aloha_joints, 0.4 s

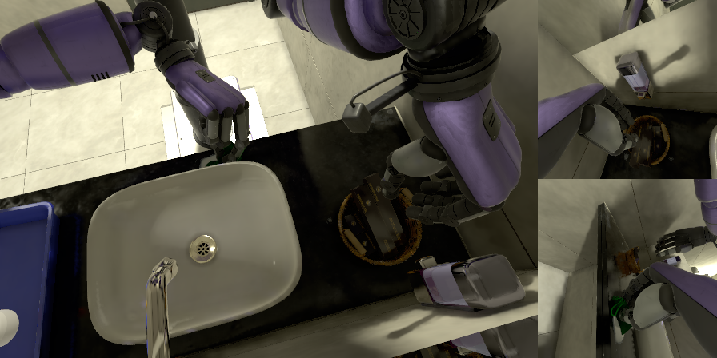R joints 40 13 -112 106 -30 -81 57, 447 81 34, 57 -17 -80, 56 80 23, 3, tips 24 66 217, 42 96 219, 10 93 220, -18 76 98, -39 74 89. L joints 17 -5 3 111 -23 -98 32, 726 390 226, -3 -11 -99, -74 -66 10, 25, tips 26 -56 217, 36 -107 219, 7 -107 219, -22 -108 213, -48 -112 191. Torso joints 721. Camera 816 128 714, -36 6 -93, 24 97 -3
[0.293, -0.089, 0.045, 1.938, -0.396, -1.716, 0.551, 0.15, 0.026, -0.056, 0.217, 0.036, -0.107, 0.219, 0.007, -0.107, 0.219, -0.022, -0.108, 0.213, -0.048, -0.112, 0.191, 0.693, 0.229, -1.963, 1.854, -0.516, -1.422, 1.001, 0.02, 0.024, 0.066, 0.217, 0.042, 0.096, 0.219, 0.010, 0.093, 0.220, -0.018, 0.076, 0.098, -0.039, 0.074, 0.089, 0.721]

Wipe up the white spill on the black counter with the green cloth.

[0.292, -0.089, 0.044, 1.938, -0.398, -1.715, 0.552, 0.15, 0.026, -0.056, 0.217, 0.036, -0.107, 0.219, 0.007, -0.108, 0.219, -0.022, -0.108, 0.213, -0.048, -0.111, 0.191, 0.692, 0.332, -1.969, 1.926, -0.548, -1.408, 0.997, 0.00, 0.030, 0.099, 0.205, 0.039, 0.082, 0.213, 0.009, 0.076, 0.211, -0.018, 0.076, 0.098, -0.038, 0.074, 0.089, 0.721]
